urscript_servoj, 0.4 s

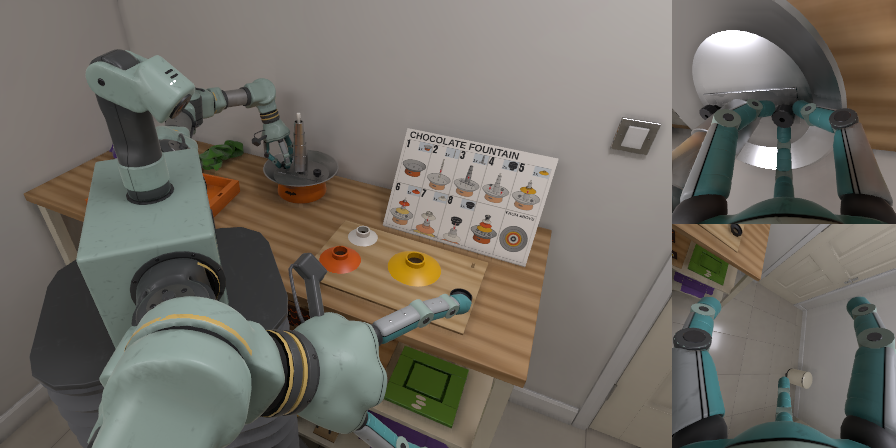R joints 95 116 -35 135 -88 92 -126, 258 -403 447, 80 19 -57, 46 -81 36, 142, tips 0 -82 147, 71 41 147, -71 41 147. L joints 53 87 -60 63 133 -92 -23, 372 680 97, 19 -18 -96, -89 37 -25, 24, tips 0 20 147, 17 -10 147, -17 -10 147. Torso joints 411. Camera 103 -636 820, 26 76 -59, 95 -32 0
servoj([1.6572, 2.0174, -0.6109, 2.3540, -1.5332, 1.6121, -2.1957]) # right
rq_move(0) # right
set_thumb([0.000, -0.082, 0.147]) # right
set_index([0.071, 0.041, 0.147]) # right
set_middle([-0.071, 0.041, 0.147]) # right
servoj([0.9219, 1.5133, -1.0444, 1.0946, 2.3292, -1.6112, -0.4021]) # left
rq_move(212) # left
set_thumb([0.000, 0.020, 0.147]) # left
set_index([0.017, -0.010, 0.147]) # left
set_middle([-0.017, -0.010, 0.147]) # left
set_torso([0.411])

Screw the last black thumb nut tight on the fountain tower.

servoj([0.8707, 1.5111, -0.9863, 1.0951, 2.3240, -1.6174, -1.3253]) # left
rq_move(246) # left
set_thumb([0.000, 0.005, 0.139]) # left
set_index([-0.001, 0.002, 0.135]) # left
set_middle([0.002, 0.001, 0.136]) # left
